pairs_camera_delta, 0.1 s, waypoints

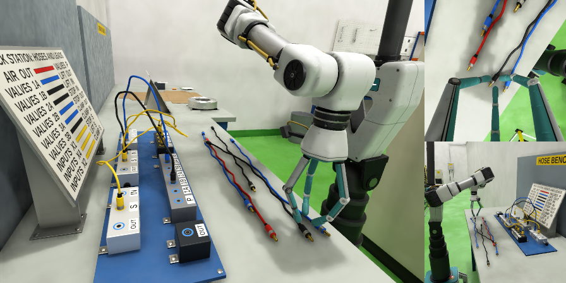R 203 162 500, -6 93 35, 96 -4 26, 23, tips 0 -18 200, 16 9 199, -15 9 199. Base. Camera 354, 6 -94 -35

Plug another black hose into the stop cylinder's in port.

position x=+0 y=+2 z=+0 rotation rx=-0.1 ry=-0.1 rz=+0.1 grip=+1 thumb thumb_x=+0 thumb_y=+0 thumb_z=+0 index index_x=+0 index_y=+0 index_z=+0 middle middle_x=-1 middle_y=+1 middle_z=+0 | base forward=+0 left=+0 turn_left=+0.0
